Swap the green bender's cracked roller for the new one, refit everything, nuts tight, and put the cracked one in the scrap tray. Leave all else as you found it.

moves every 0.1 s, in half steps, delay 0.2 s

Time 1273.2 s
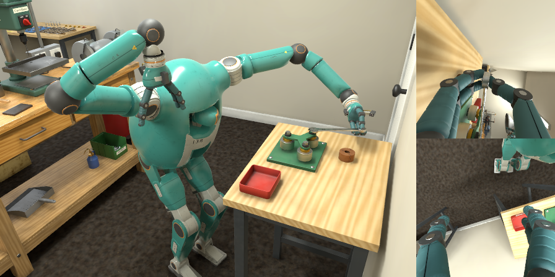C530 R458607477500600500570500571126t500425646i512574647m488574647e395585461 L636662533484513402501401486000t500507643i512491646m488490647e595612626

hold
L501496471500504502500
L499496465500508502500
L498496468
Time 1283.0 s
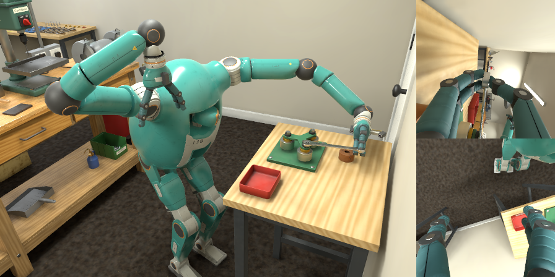C530 R458607476499600500570500571126t500425646i512574647m488574647e395585461 L622662500459511409499401488000t500507643i512491646m488490647e598621598

L500498512500494500500
L502498512500494500500
L502500510500494502500
L502500510500494502500
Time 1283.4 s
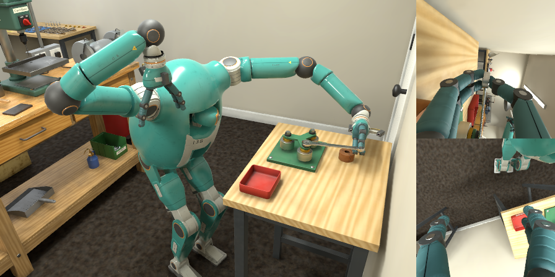C530 R458607476500600500570500571126t500425646i512574647m488574647e395585461 L622662502462511408499401488000t500507643i512491646m488490647e598619601

L503500507
L506498501
L507498495500502500500
L511498492500502500500
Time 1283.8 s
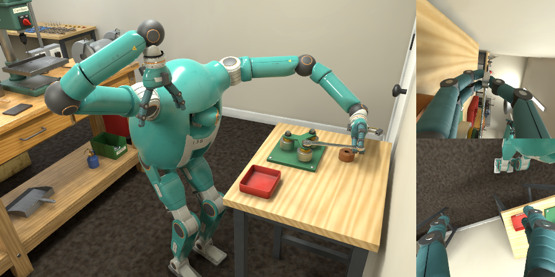C530 R458607476500600500570500571126t500425646i512574647m488574647e395585461 L623662503465511407500401488000t500507643i512491646m488490647e598618604

L509500492500504500500
hold
hold
hold
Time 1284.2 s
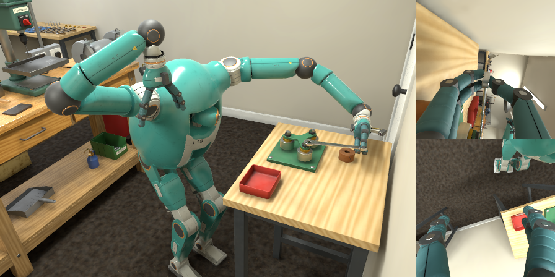C530 R458607476500600500570500571126t500425646i512574647m488574647e395585461 L625662502463511408499401489000t500507643i512491646m488490647e598620601

L512498500
L522494498
L520486498
L514480497
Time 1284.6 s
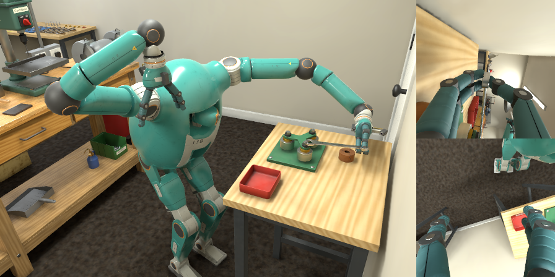C530 R458607476500600500570500571126t500425646i512574647m488574647e395585461 L626662502463511408499401489000t500507643i512491646m488490647e598620600

L508484498
hold
hold
L502486500
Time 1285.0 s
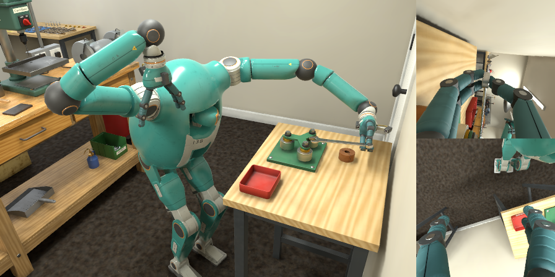C530 R458607476500600500570500571126t500425646i512574647m488574647e395585461 L629659501463511408499401488000t500507643i512491646m488490647e598621597

L500470502
L491460506
L480462510
L467472519500500502500e498458543
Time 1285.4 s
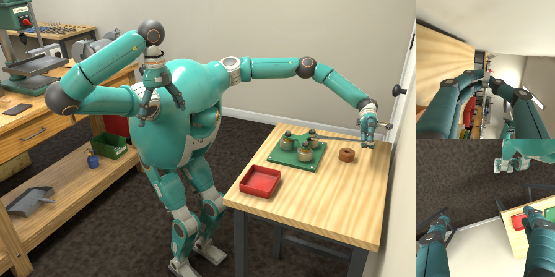C530 R458607476499600500570500571126t500425646i512574647m488574647e395585461 L629655501463511408499401489000t500507643i512491646m488490647e598619598

L456486527e495458550
L460496524e495472546
L469502518
L483500509
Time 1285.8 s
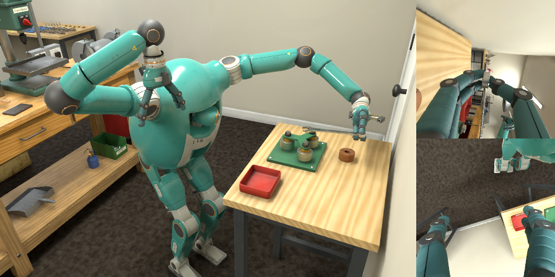C530 R458607476500600500570500571126t500425646i512574647m488574647e395585461 L621650506463511408500401489000t500507643i512491646m488490647e597610607

hold
hold
hold
B499498500
B497491499
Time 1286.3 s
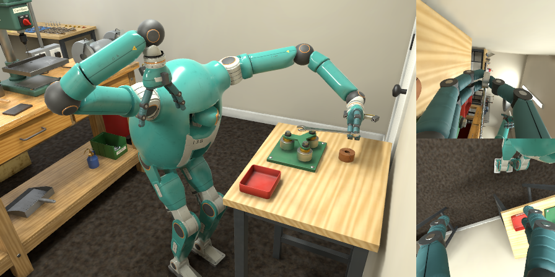C530 R458607476500600500570500571126t500425646i512574647m488574647e395585461 L618650507463511408499401489000t500507643i512491646m488490647e597608612

B495482499
B493476498
B492474498
B493477498
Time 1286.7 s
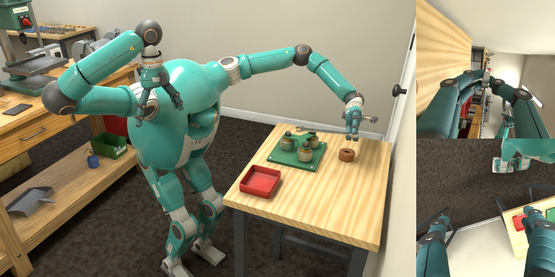C530 R455607475499600500570501571126t500425646i512574647m488574647e391585459 L615650506463511408500401489000t500507643i512491646m488490647e593608610

B495483499
hold
Lt500473481i500520491m500525487
hold
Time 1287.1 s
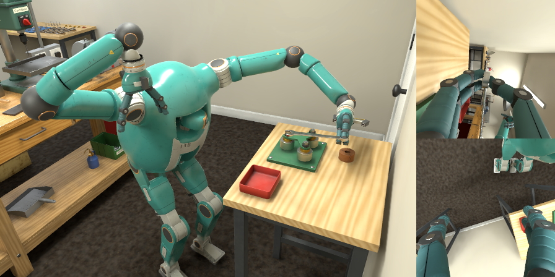C530 R444607470500600500571500571126t500425646i512574647m488574647e382585455 L605650499462511408499401489000t500507643i512491646m488490647e584608604

hold
hold
hold
hold
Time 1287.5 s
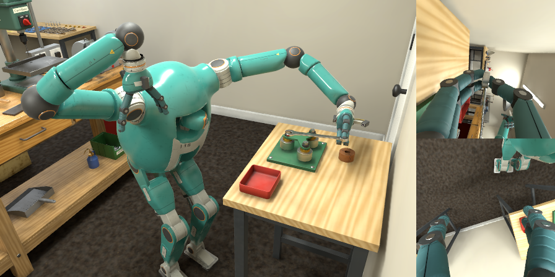C530 R445607470499600500571500571126t500425646i512574647m488574647e382585455 L606650500462511408500401489000t500507643i512491646m488490647e584608604

hold
L503500507500496500500
L507502517500492500500
L516504530500486502500
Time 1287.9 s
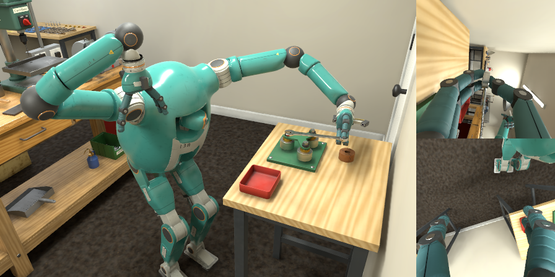C530 R445607470499600500571500571126t500425646i512574647m488574647e382585455 L605650500462511408499401489000t500507643i512491646m488490647e584608604

L522506541502480502500
L524508550502474502500
L525508556500472500500
L522510561500470500500
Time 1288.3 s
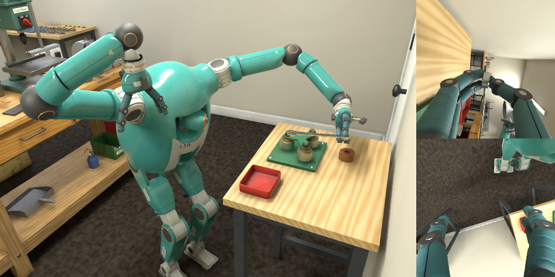C530 R445607470500600500571500571126t500425646i512574647m488574647e382585455 L609651505472511405501401488000t500507643i512491646m488490647e583607612

L520510561500470502500
L518510560500470502500
L515510558500470502500
L511510559500470500500
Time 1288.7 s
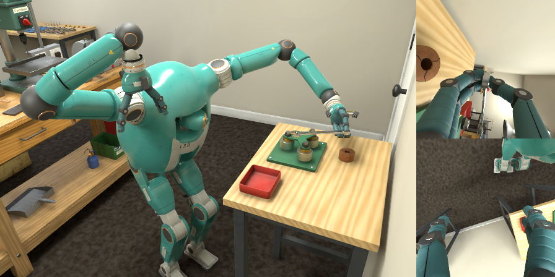C530 R445607470500600500571500571126t500425646i512574647m488574647e382585455 L614653518494511401503401489000t500507643i512491646m488490647e579606626

L509510559500470500500
L505510558500470502500
L500510555498470502500
L498510553498470500500
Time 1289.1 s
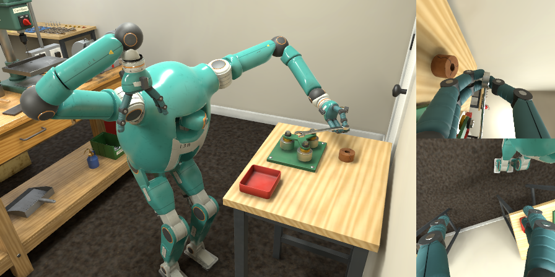C530 R445607470500600500571500571126t500425646i512574647m488574647e382585455 L618655530518511402506401490000t500507643i512491646m488490647e573605638

L498510553500470500500
L496508554500470500500
L491510551498470500500
L490508545498472500500
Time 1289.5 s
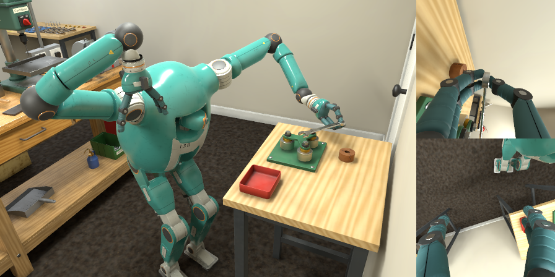C530 R445607470500600500571500571126t500425646i512574647m488574647e382585455 L619657542540510409508401492000t500507643i512491646m488490647e568603647

L493508536500476502500
L495506527500482502500
L495504517500488500500
L498502509
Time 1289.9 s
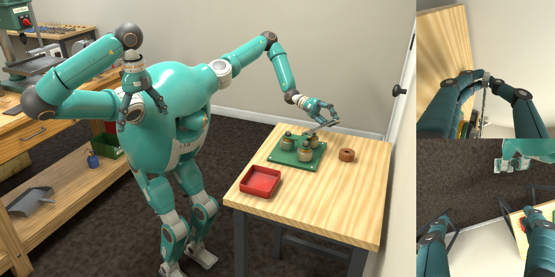C530 R445607470500600500571500571126t500425646i512574647m488574647e382585455 L618659552558510419510401494000t500507643i512491646m488490647e564602651

L500500502498498500500
hold
hold
hold
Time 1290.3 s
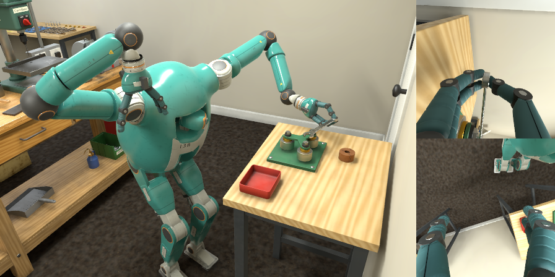C530 R445607470500600500571500571126t500425646i512574647m488574647e382585455 L617659555563510423510401495000t500507643i512491646m488490647e563601652

hold
L500498498
hold
L500498498
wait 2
L498498488502500500500
L496498480
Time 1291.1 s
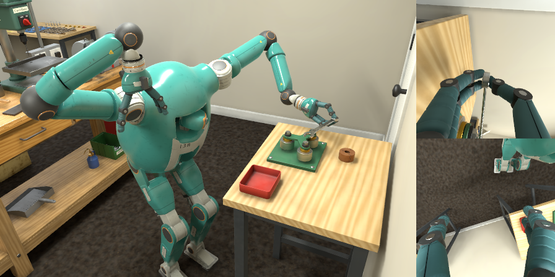C530 R445607470500600500571500571126t500425646i512574647m488574647e382585455 L617659555563510423510401495000t500507643i512491646m488490647e563602651

L495502485
L497504493
L497506496
L497506496
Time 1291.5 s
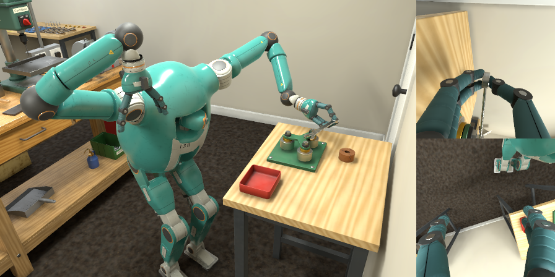C530 R445607470500600500571500571126t500425646i512574647m488574647e382585455 L617659552563511423509401494000t500507643i512491646m488490647e564602650

L497506494
L497506494
L497504494
L495502495
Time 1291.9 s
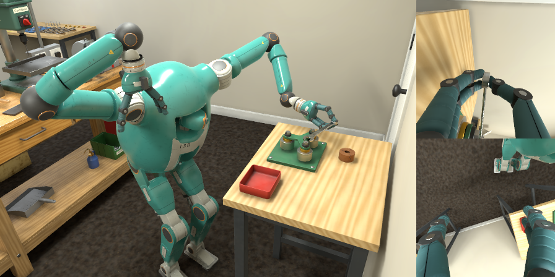C530 R445607470500600500571500571126t500425646i512574647m488574647e382585455 L616661551563511423510401494000t500507643i512491646m488490647e566603649

L495500493500500500500
L495500493
hold
hold
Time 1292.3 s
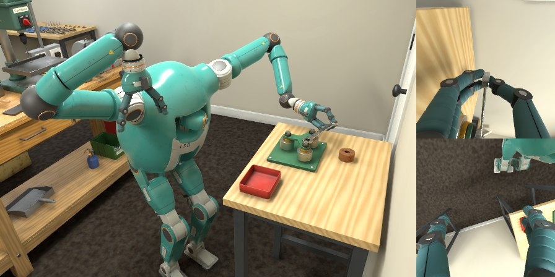C530 R445607470500600500571500571126t500425646i512574647m488574647e382585455 L615661549563511423509401494000t500507643i512491646m488490647e567603648

hold
hold
hold
L500500502
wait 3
L495500497
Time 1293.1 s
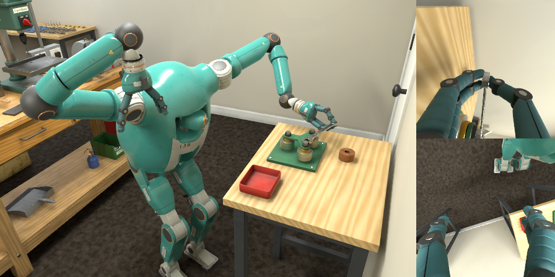C530 R445607470500600500571500571126t500425646i512574647m488574647e382585455 L615661549563511423509401494000t500507643i512491646m488490647e567603648

L493502495
L493500493
L493500493
L494498491
L497498493500502500500
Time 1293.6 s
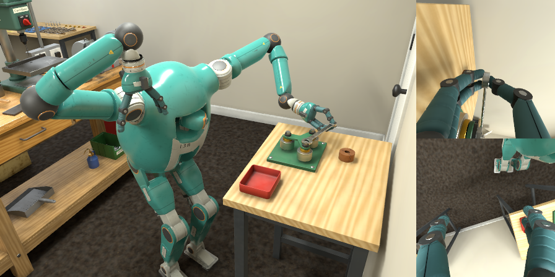C530 R445607470500600500571500571126t500425646i512574647m488574647e382585455 L614661549563511423509401494000t500507643i512491646m488490647e567603647

L502498491500504500500
L508500490500508502500
L515500481498514502500
L521498473498520500500
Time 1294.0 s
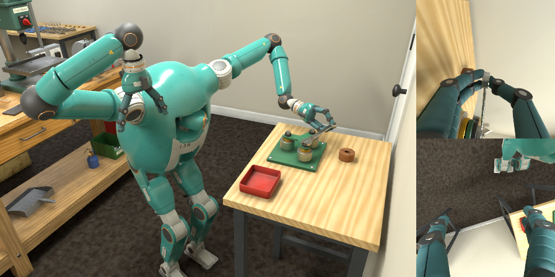C530 R445607470500600500571500571126t500425646i512574647m488574647e382585455 L613661547562511422509401493000t500507643i512491646m488490647e568604646

L526498466500526500500
L531498459500530500500
L530498455500530500500
L527498452500528502500e525508461
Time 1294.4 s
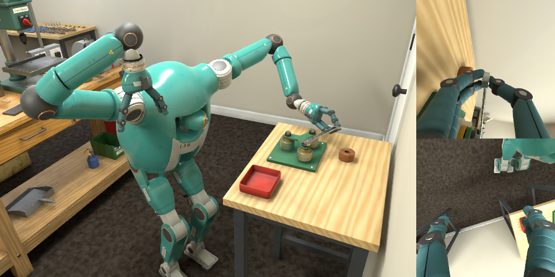C530 R445607470500600500571500571126t500425646i512574647m488574647e382585455 L617661542550511414508401492000t500507643i512491646m488490647e570604644

L525496450500528502500e528508454
L525496448498530500500e529508448
L522498447498530500500e530516443
L518496444500530500500e527514440
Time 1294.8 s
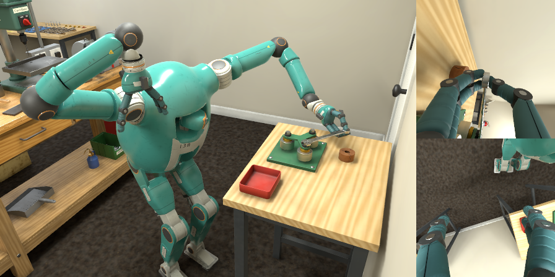C530 R445607470500600500571500571126t500425646i512574647m488574647e382585455 L622661532529511405506401490000t500507643i512491646m488490647e575606637

L515494442500530502500
L511494441498530502500
L507494442498530500500
L503494442500528500500
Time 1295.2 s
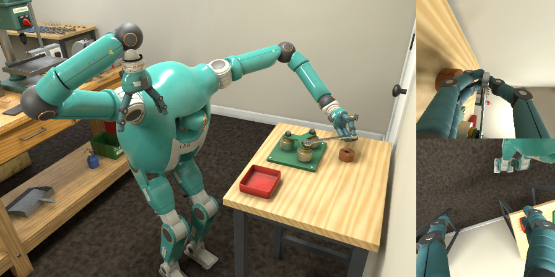C530 R445607470500600500571500571126t500425646i512574647m488574647e382585455 L624661522506511401503401489000t500506643i512490646m488490647e581610624

L500496459500516502500
hold
L500496490
hold
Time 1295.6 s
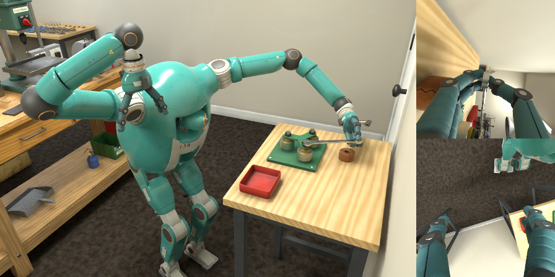C530 R445607470500600500571500571126t500425646i512574647m488574647e382585455 L625661513487512402501401488000t500506642i512490647m488490647e584613611

L499496486498502500500
L498496468498510500500
L496496448500518502500
L492494436500524502500
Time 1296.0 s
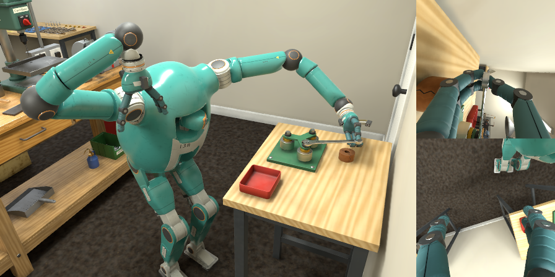C530 R445607470500600500571500571126t500425646i512574647m488574647e382585455 L625661513487511402501401488000t500506642i512490647m488490647e584614610

L488494439498526500500
L490496457498518502500i500522489m500527486
L493496475
hold
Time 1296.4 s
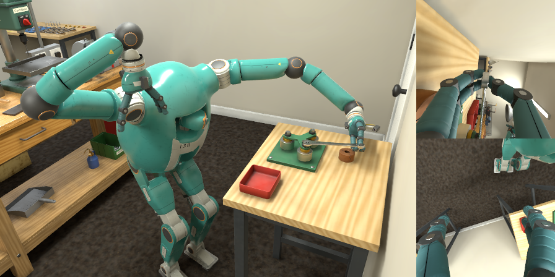C530 R445607470500600500571500571126t500425646i512574647m488574647e382585455 L623662504471512405498401488000t500506642i512490647m488489647e586619596

hold
L499496494500496500500
L500496502500494500500
L502496510500492502500
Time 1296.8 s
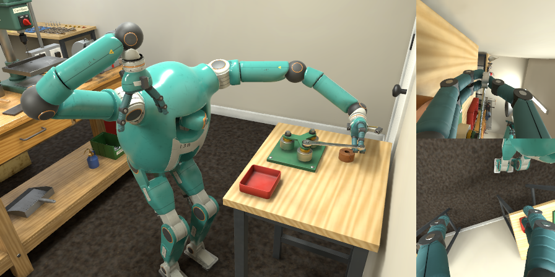C530 R445607470500600500571500571126t500425646i512574647m488574647e382585455 L623661502468511406499401488000t500506642i512490647m488489647e585621593

L503498514500492502500
L503498514500492502500
L502498512500494502500
L504498509500496502500
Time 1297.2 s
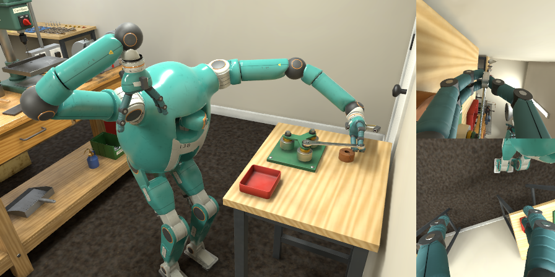C530 R445607470500600500571500571126t500425646i512574647m488574647e382585455 L623661504472512405499401488000t500506642i512490647m488490647e586618598

L503498507500496500500
L504498501500498500500
L505498495500502502500
L509500492500504502500
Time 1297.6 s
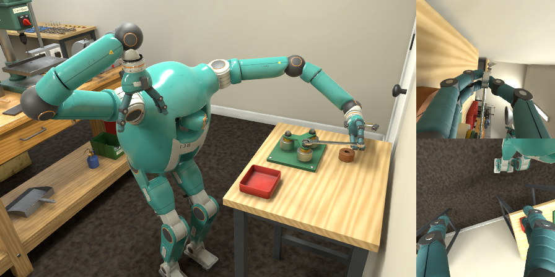C530 R445607470500600500571500571126t500425646i512574647m488574647e382585455 L624661507476512404500401488000t500506642i512490647m488490647e585617601

L509500494
hold
L502498500500500500500
L500500500
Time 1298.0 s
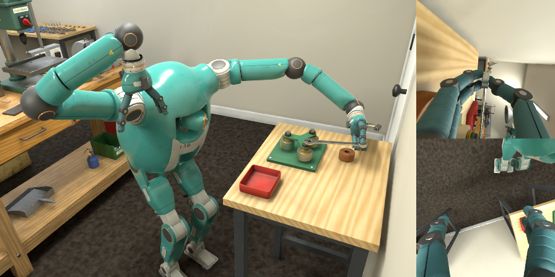C530 R445607470499600500571500571126t500425646i512574647m488574647e382585455 L626661506474512404500401488000t500506642i512490647m488490647e586619598

hold
hold
hold
L510496500
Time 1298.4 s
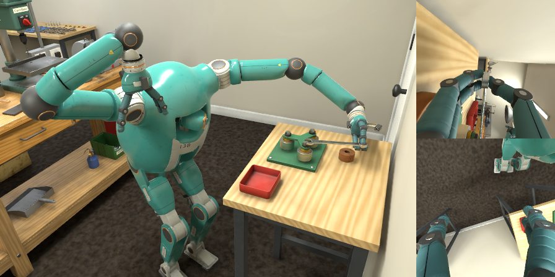C530 R445607470500600500571500571126t500425646i512574647m488574647e382585455 L626661505474512404500401488000t500506642i512490647m488490647e586619598

L520492500
L520486500
L516482499
L508484500
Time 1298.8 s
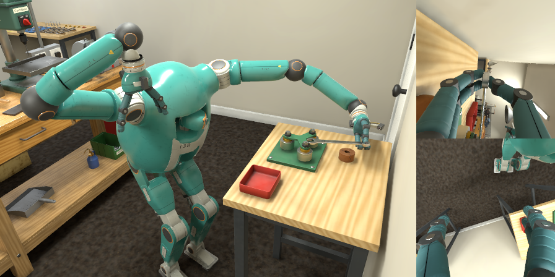C530 R445607470500600500571500571126t500425646i512574647m488574647e382585455 L629660506474512404500401488000t500506642i512490647m488490647e586620596

L502494500
hold
Lt500474483
L500500502
L502500510500496502500
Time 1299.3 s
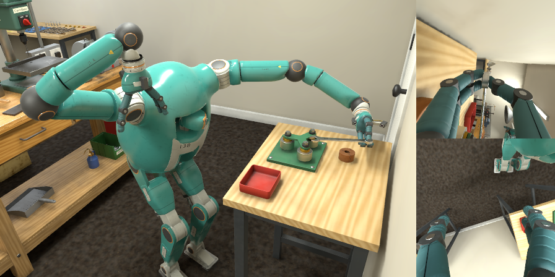C530 R445607470500600500571500571126t500425646i512574647m488574647e382585455 L630658505474512404500401488000t500506642i512490647m488490647e585620594

L505500524500492502500
L508498541500486500500
L509500555500480500500
L509500569500476500500
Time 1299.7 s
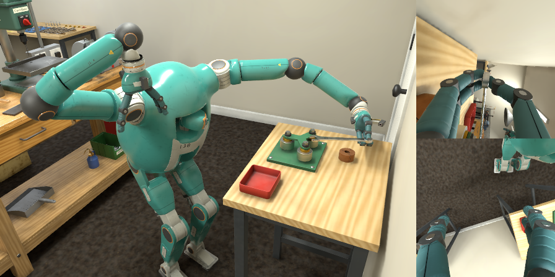C530 R445607470500600500571500571126t500425646i512574647m488574647e382585455 L631658509478512403500401488000t500506643i512490647m488490647e586619598

L509500578500472502500
L507500580500470502500
L503502579500472502500
L499504580500472502500
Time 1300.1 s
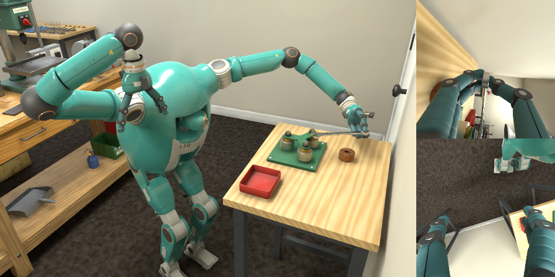C530 R445607470500600500571500571126t500425646i512574647m488574647e382585455 L634658524498511401503401489000t500506643i512490647m488490647e583612616

L499502580500472500500
L495500578498472500500
L492502577498470500500
L490502575500470502500
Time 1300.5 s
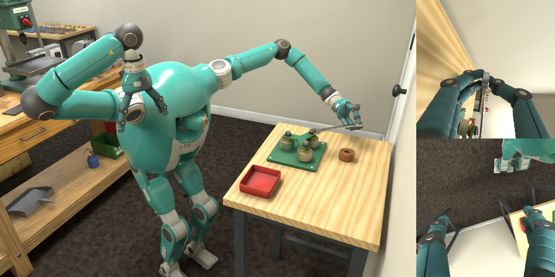C530 R445607470500600500571500571126t500425646i512574647m488574647e382585455 L635658541519511403505401490000t500506643i512490647m488490647e577608633

L488502574500472502500
L484502574498472500500
L481504573498470500500
L479504571500470500500
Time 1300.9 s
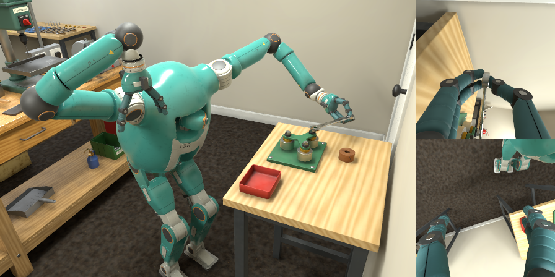C530 R445607470500600500571500571126t500425646i512574647m488574647e382585455 L633658557541511409507401492000t500506643i512490647m488490647e567604647

L478504567500472500500e457494541
L479504559498474500500
L479504549498478500500
L485506538500484500500
